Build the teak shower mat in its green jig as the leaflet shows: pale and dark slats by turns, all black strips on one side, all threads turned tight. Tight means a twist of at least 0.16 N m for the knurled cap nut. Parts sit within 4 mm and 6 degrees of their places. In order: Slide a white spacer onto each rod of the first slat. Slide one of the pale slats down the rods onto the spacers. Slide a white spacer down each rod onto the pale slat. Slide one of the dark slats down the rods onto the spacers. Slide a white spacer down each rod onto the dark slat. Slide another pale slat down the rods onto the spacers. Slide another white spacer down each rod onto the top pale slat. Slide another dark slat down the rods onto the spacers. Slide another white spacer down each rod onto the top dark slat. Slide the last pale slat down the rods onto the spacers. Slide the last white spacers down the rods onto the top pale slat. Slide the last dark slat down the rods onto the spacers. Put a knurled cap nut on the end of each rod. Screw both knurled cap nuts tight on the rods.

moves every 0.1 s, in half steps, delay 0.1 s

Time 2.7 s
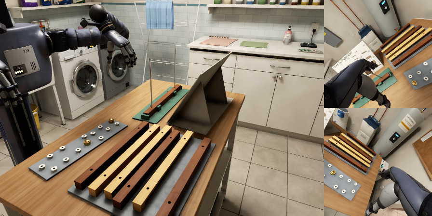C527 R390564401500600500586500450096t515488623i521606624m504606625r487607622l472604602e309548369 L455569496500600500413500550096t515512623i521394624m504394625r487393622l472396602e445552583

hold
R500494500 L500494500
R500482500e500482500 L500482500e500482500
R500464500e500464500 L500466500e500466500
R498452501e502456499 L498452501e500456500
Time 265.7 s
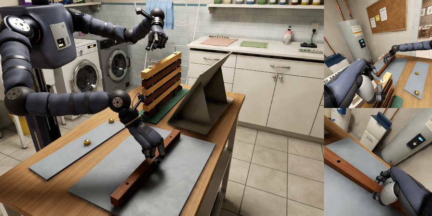C527 R492622405499600500588500453022t515529624i523566625m506566625r490542556l479538554e390575415 L489560510467585460458525587019t517477607i517429608m506456574r490460566l478461559e456561610

R497430510500486500500
R492432516500472500500
R486438525500456500500
R483444533500442500500
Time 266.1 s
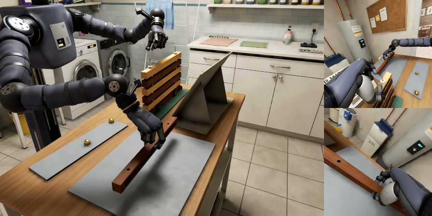C527 R491608407500600500594500467022t515529624i523566625m506566625r490542556l479538554e388569411 L489560510467585460458525587019t517477607i517429608m506456574r490460566l478461559e456561610

R484446535502436499500
R484444535502436499500
R482446535500436500500
R483446537500436500500
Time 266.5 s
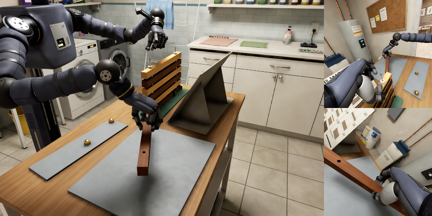C527 R488596415500600500599500514022t515529624i523566625m506566625r490542556l479538554e387564408 L489560510467585460458525587019t517477607i517429608m506456574r490460566l478461559e456561610

R483446537503436501500
R483446537503434501500
R483446537500434500500
R485446537500436500500
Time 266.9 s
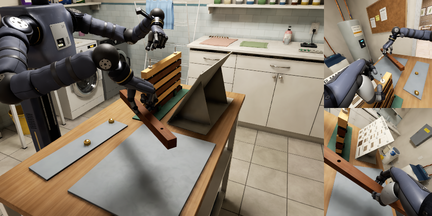C527 R484585423500600500580500559022t515529624i523566625m506566625r490542556l479538554e392561409 L489560510467585460458525587019t517477607i517429608m506456574r490460566l478461559e456561610

R483446537501436502500
R483446537501434502500
R483446537501434502500
R483446537501436502500e550462521
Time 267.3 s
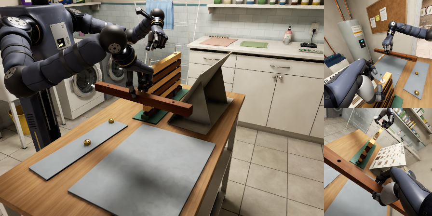C527 R480573431500600500542500591022t515529624i523566625m506566625r490542556l479538554e403555413 L489560510467585460458525587019t517477607i517429608m506456574r490460566l478461559e456561610

R483446537500436500500e543448515
R483446537500436500500e538440515
R484448535501440502500e537438517
R484450535501442502500e530432516
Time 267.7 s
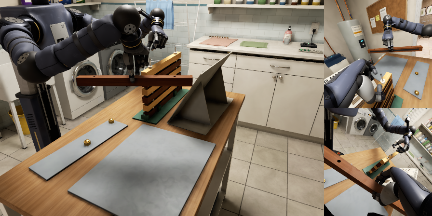C527 R476561439501600500494500600022t515529624i523566625m506566625r490542556l479538554e412543416 L489560510467585460458525587019t517477607i517429608m506456574r490460566l478461559e456561610

R486456529500448500500e517422510 Le500500500
R488462524500456500500e509418507 Le500502500
R490472517501468502500e504436509
R492480512501480502500e506458508
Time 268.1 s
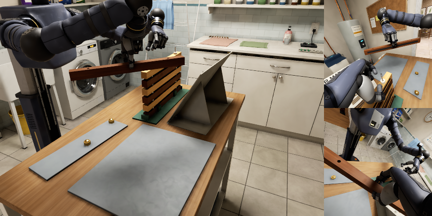C527 R474553445500600500458500591022t515529624i523566625m506566625r490542556l479538554e414527418 L489560510467585459458525587019t517477607i517429608m506456574r490460566l478461559e456561610

R498490505500492500500e504478505
Re498492501
R500500500500500500500
L500498500
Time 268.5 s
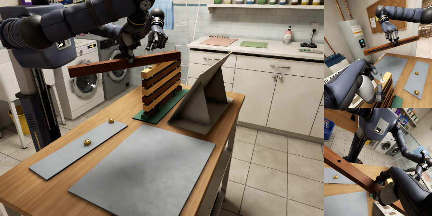C527 R473551446500600500453500588022t515529624i523566625m506566625r490542556l479538554e415524419 L489560510467585460458525587019t517477607i517429608m506456574r490460566l478461559e456561610

R498498501
hold
hold
R499498503
hold
R498498501
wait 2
B500500502
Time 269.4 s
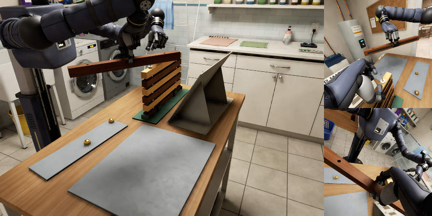C527 R473551446500600500453500588022t515529624i523566625m506566625r490542556l479538554e414524419 L489560510467585460458525587019t517477607i517429608m506456574r490460566l478461559e456561609

B500500510
B500500522
L500500504 B500500536
R501498508 B500500548
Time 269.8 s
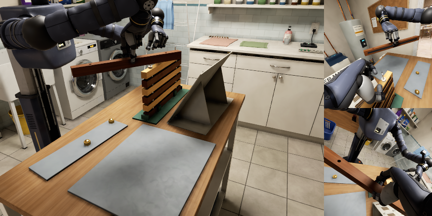C527 R477551451500600500449500586022t515529624i523566625m506566625r490542556l479538554e422524423 L490560515469586458455525585019t517477607i517429608m506456574r490460566l478461559e451561616

L501500508 B500500558
R500496506 B500500565
B500500570
B500500573
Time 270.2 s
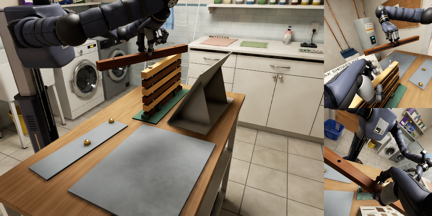C527 R491551476500600500434500575022t515529624i523566625m506566625r490542556l479538554e443524439 L492560542477585453440525575019t517477607i517429608m506456574r490460566l478461559e434561634

R498498501500498500500 B500500574
B500500572
B500500567
B500500559
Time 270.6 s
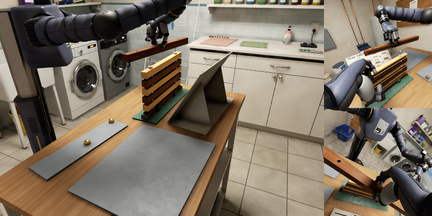C527 R502551509500600500418500558022t515529624i523566625m506566625r490542556l479538554e463524462 L488560573488585449424525560019t517477607i517429608m506456574r490460566l478461559e411561649

B500500550
B500500540
R500498496 B500500528
R500498496 L500500496 B500500515
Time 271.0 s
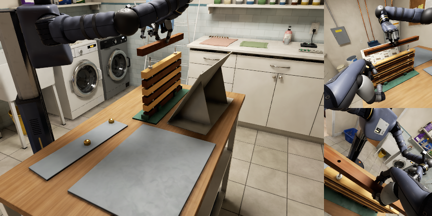C527 R504551531500600500411500545022t515529624i523566625m506566625r490542556l479538554e472524476 L481560593496585448416526548019t517477607i517429608m506456574r490460566l478461559e397561656

R500498494502502499500
hold
L500498496
hold
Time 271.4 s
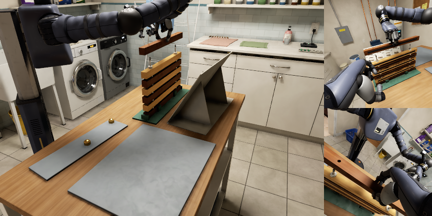C527 R505551533500600500410500544022t515529624i523566625m506566625r490542556l479538554e472525476 L480560594497585448416525547019t517477607i517429608m506456574r490460566l478461559e396561656

hold
hold
hold
hold
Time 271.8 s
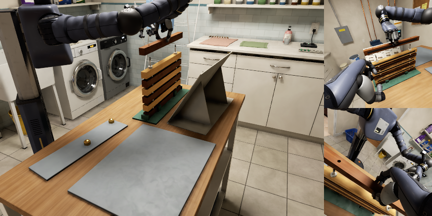C527 R504551533500600500410500544022t515529624i523566625m506566625r490542556l479538554e472525476 L481560594497585448416525547019t517477607i517429608m506456574r490460566l478461559e396561656

hold
Re496486495
Re493472492
Re494466496
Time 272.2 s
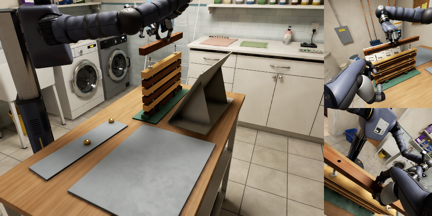C527 R505551533500600500410500545022t515529624i523566625m506566625r490542556l479538554e472522476 L481560594497585448416525547019t517477607i517429608m506456574r490460566l478461559e396561656

Re492466497
Re494466500
Re492466501
Re492466501
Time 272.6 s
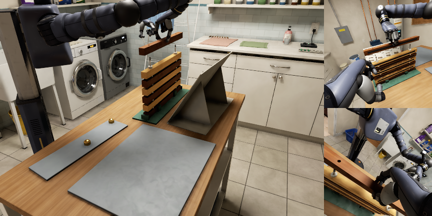C527 R504551533500600500410500545022t515529624i523566625m506566625r490542556l479538554e470514475 L481560594497585448416525547019t517477607i517429608m506456574r490460566l478461559e396561656

Re490466502
Re492468506
Re492470507
hold
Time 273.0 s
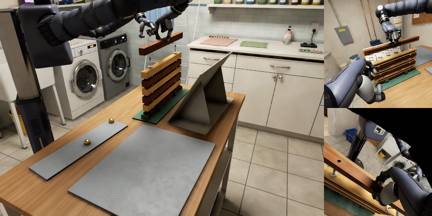C527 R504551533500600500410500545022t515529624i523566625m506566625r490542556l479538554e468507477 L481560594497585448416525547019t517477607i517429608m506456574r490460566l478461559e396561656

hold
hold
R500504500
R498510501
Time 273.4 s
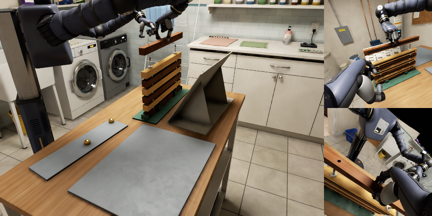C527 R505551533500600500410500545022t515529624i523566625m506566625r490542556l479538554e468507477 L481560594497585448416525547019t517477607i517429608m506456574r490460566l478461559e396561656

R498512501
R499510498
hold
hold
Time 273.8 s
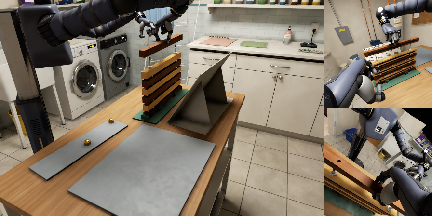C527 R505554533500600500410500545022t515529624i523566625m506566625r490542556l479538554e468508476 L481560594497585448416525547019t517477607i517429608m506456574r490460566l478461559e396561656

R498498501
hold
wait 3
R500504496498498501500
R501508491498496501500
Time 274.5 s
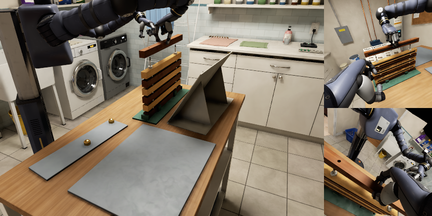C527 R505554532500600500410500544022t515529624i523566625m506566625r490542556l479538554e469508476 L481560594497585448416525547019t517477607i517429608m506456574r490460566l478461559e396561656

R501508491
R500508494499498503500
R499510498
R498510501
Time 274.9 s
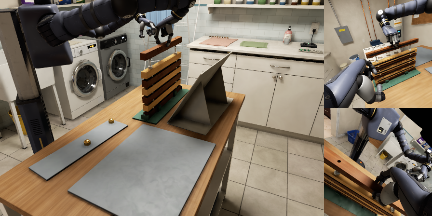C527 R505557531498600499409499542022t515529624i523566625m506566625r490542556l479538554e469510476 L481560594497585448416525547019t517477607i517429608m506456574r490460566l478461559e396561656

R498506501
R500504500e498496501
R500502500
R498500501
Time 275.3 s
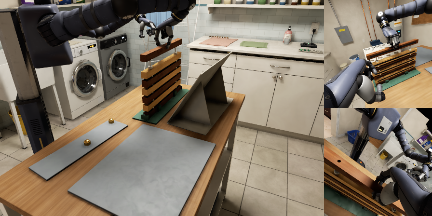C527 R505558531499600499409499542022t515529624i523566625m506566625r490542556l479538554e469510476 L481560594497585448416525547019t517477607i517429608m506456574r490460566l478461559e396561656

hold
hold
hold
R500504500
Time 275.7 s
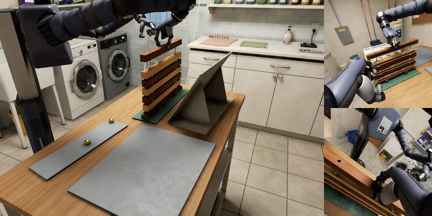C527 R505559531499600499409499542022t515529624i523566625m506566625r490542556l479538554e469510476 L481560594497585448416525547019t517477607i517429608m506456574r490460566l478461559e396561656

R499510498
R499514498
R498512501
R498506501
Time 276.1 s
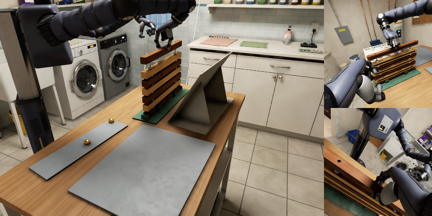C527 R505562531499600499409499542022t515529624i523566625m506566625r490542556l479538554e469511476 L481560594497585448416525547019t517477607i517429608m506456574r490460566l478461559e396561656

hold
hold
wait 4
R501498502
hold
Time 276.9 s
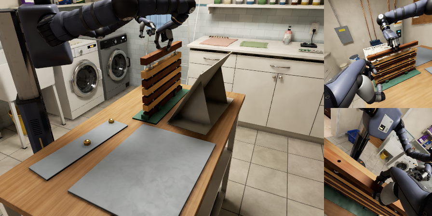C527 R505562531499600499409499542022t515529624i523566625m506566625r490542556l479538554e469511476 L481560594497585448416525547019t517477607i517429608m506456574r490460566l478461559e396561656

hold
hold
R498504501
R498510501
R499514498
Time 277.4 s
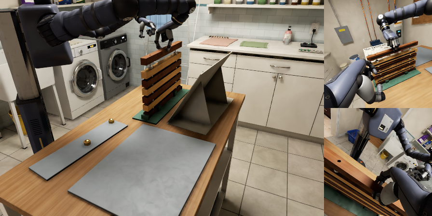C527 R505563531499600499409499542022t515529624i523566625m506566625r490542556l479538554e470512476 L481560594497585448416525547019t517477607i517429608m506456574r490460566l478461559e396561656

R499514498
R500514500
R500512500e503516497
R498506501
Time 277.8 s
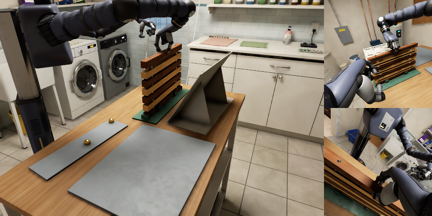C527 R505566531499600499409499542022t515529624i523566625m506566625r490542556l479538554e470514475 L481560594497585448416525547019t517477607i517429608m506456574r490460566l478461559e396561656

hold
hold
R500500500t503527489i498486495m500486494l500500501
Rt501510498i499495499m500495499l500500501
Rt500499500i500501500m500501500l501500500
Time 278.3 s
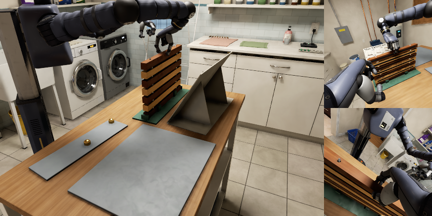C527 R505567531499600499409499542022t515529624i522566625m506566625r490542556l479538554e470515475 L481560594497585448416525547019t517477607i517429608m506456574r490460566l478461559e396561656

Rt500498500i500502500m500502500l501500500
Rt500497500i500503500m500503500
Rt500497500i500504500m500504500
Rt500492500i501507500m500507500r500499504l500500502
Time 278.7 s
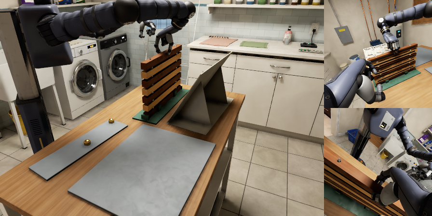C527 R505567531499600499409499542029t515525624i522570626m506570625r490543556l479538554e470515475 L481560594497585448416525547019t517477607i517429608m506456574r490460566l478461559e396561656

Rt500494500i501504500m500505500
Rr500500505l500501504
Rr500500504
R500496500r500500503l500501503
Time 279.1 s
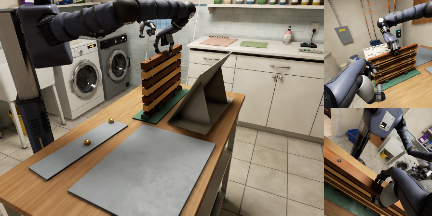C527 R505567531499600499409499542040t515519624i523574626m506574625r490542562l478539558e470515475 L481560594497585448416525547019t517477607i517429608m506456574r490460566l478461559e396561656

R500486500r500500502
R498472501r500500502
R498456501
R500446500
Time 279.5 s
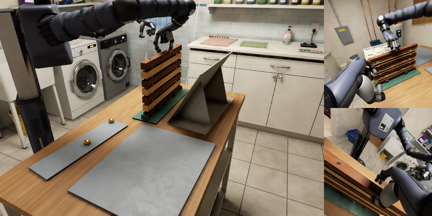C527 R505561531499600499409499542040t515519624i523574626m506574625r490542564l478539559e470513476 L481560594497585448416525547019t517477607i517429608m506456574r490460566l478461559e396561656

R500456500r500499501
R498474501
R500486500
Rr500499501
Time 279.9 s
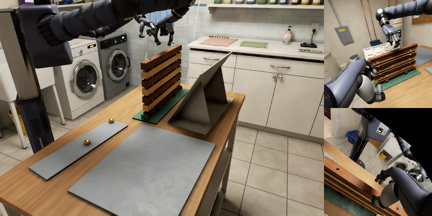C527 R505554531499600499409499542040t515519624i523574626m506574625r490541565l478539559e469511476 L481560594497585448416525547019t517477607i517429608m506456574r490460566l478461559e396561656

hold
hold
B500500497
B500500488
B500500475
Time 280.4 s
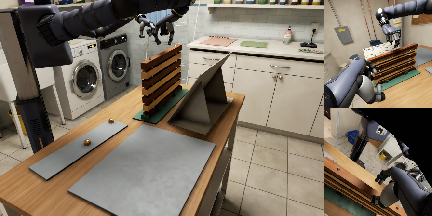C527 R505554529499600499410499544040t515519624i523574626m506574625r490540566l478539559e469511475 L481560592496585448416526548019t517477607i517429608m506456574r490460566l478461559e398561655

R500502494 L500500496 B500500461
Re497494497 L501500493 B500500450
R500500494 B500500441
B500500434
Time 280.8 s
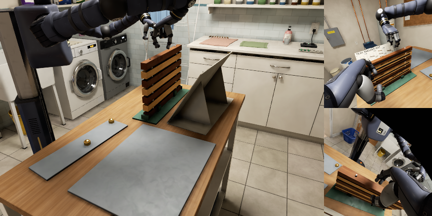C527 R502554507498600499417499556040t515519624i523574626m506574625r490540566l478539559e458510458 L488560572488585449424525560019t517477607i517429608m506456574r490460566l478461559e414561647

L499498498 B500500429
B500500427
R499500498 B500500427
B500500429
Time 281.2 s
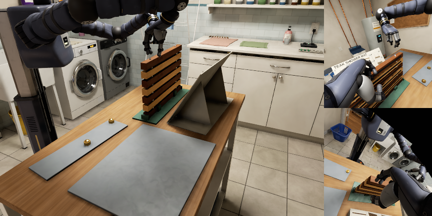C527 R491554474498600500432499573040t515519624i523574626m506574625r490540566l478539559e437510437 L492560541477585453439525575019t517477607i517429608m506456574r490460566l478461559e437561631

R497498499499502498500 B500500434
L499500503 B500500441
R500498504500500500500 B500500450
L500500504 B500500461
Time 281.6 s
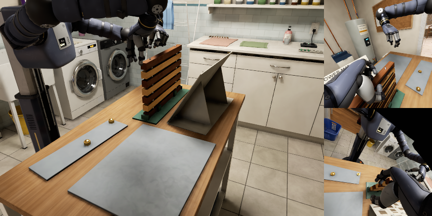C527 R476554449499600500447499585040t515519624i523574626m506574625r490540566l478539559e416510423 L490560515469585458454525585019t517477607i517429608m506456574r490460566l478461559e452561614

B500500474
R502500504 B500500487
R502500506500498500500 L500500506
hold
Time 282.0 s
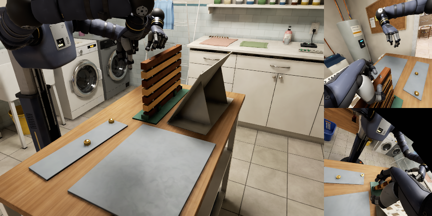C527 R472554444499600500451499587040t515519624i523574626m506574625r490540566l478539559e411510420 L488560509467585460459525588019t517477607i517429608m506456574r490460566l478461559e456561609

hold
hold
hold
hold
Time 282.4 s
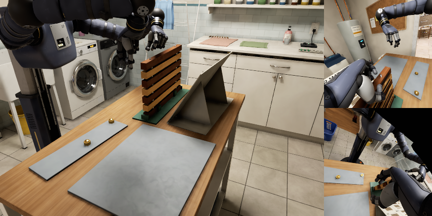C527 R472554444499600500451499587040t515519624i523574626m506574625r490540566l478539559e411510420 L489560509467585460459525587019t517477607i517429608m506456574r490460566l478461559e456561609

Lt501502505i500496507m500500506
Lt501512514i501484515m499497523
Lt501525517i504473516m499475543
Lt498529511i505473508m500443542
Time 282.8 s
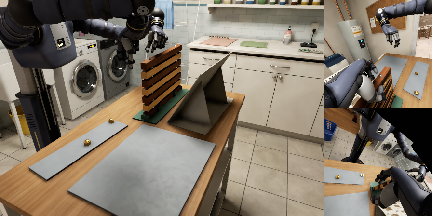C527 R472554444499600500451499587040t515519624i523574626m506574625r490540566l478539559e411510420 L489560509467585460459525587043t518489621i518411624m505452600r490460566l478461559e456561609

Lt498522503i505486502m501442525
Lt498510499i504493499m501466506
Lt499505498m501487499
Lt499502499
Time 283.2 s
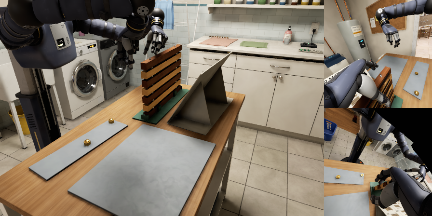C527 R472554444499600500451499587040t515519624i523574626m506574625r490540566l478539559e411510420 L489560509467585460459525587096t516511624i524395625m506397625r490460566l478461559e456561609

R497502503t500501500i500499500m500499500 Lm500497500
R487508510500504500500
R475518519500510500500
R456534535500518500500
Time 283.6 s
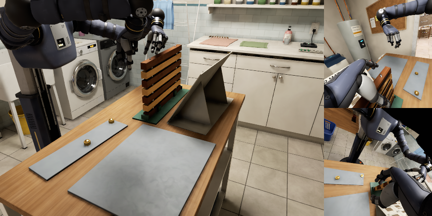C527 R469556447499600500454499589038t515520624i523573626m506574625r490540566l478539559e408511417 L489560509467585460459525587096t515512623i524396625m506394625r490460566l478461559e456561609

R441546550500526500500e435510453
R435548563502532499500e430510455
R439548573502538499500e437512463
R448546584500546500500e447510472
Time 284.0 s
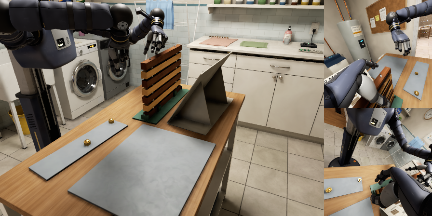C527 R456567460499600500476500597038t515520624i523573626m506574625r490540566l478539559e394513408 L488560509467585460459525587096t515512623i524396625m506394625r490460566l478461559e456561609

R460542592502550499500e463504483
R472540596502554499500e481506491
R483540600500556500500e502502499
R493544600501552497500e529486518
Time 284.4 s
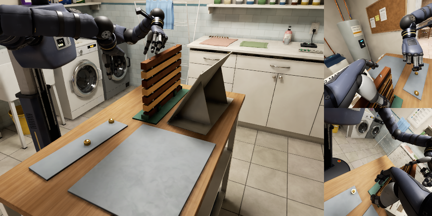C527 R450576481499600499516501599038t515520624i523573626m506574625r490540566l478539559e390513406 L488560509467585460459525587096t515512623i524396625m506394625r490460566l478461559e456561609

R502552594501546497500e549480530
R510558587502540499500e565492536
R516564580502534499500e575496545
R518562566502528499500e573514546
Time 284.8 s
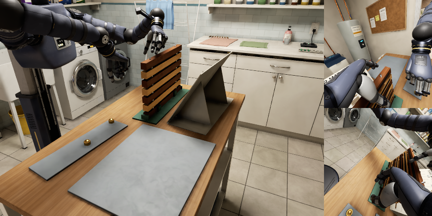C527 R451589500499600500545501589038t515520624i523573626m506574625r490540566l478539559e404511415 L488560509467585460459525587096t515512623i524396625m506394625r490460566l478461559e456561609

R518554555501522497500e563530539
R515540537501514497500e544526527
R509526522501508497500
R505512511
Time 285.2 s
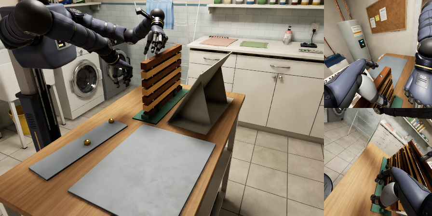C527 R454598509500600501555500583038t515520624i523573626m506574625r490540566l478539559e414516421 L489560509467585460459525587096t515512623i524396625m506394625r490460566l478461559e456561609

R503502503
R502500499
hold
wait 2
Re497516493
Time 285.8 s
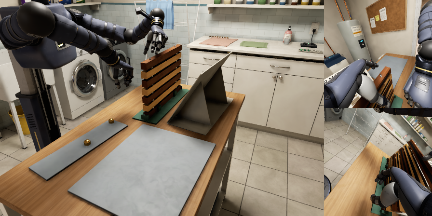C527 R455599509500600501556499583038t515520624i523573626m506574625r490540566l478539559e415516421 L489560509467585460459525587096t515512623i524396625m506394625r490460566l478461559e456561609

Re492546480
Re491566478
Re486576477
Re486576482
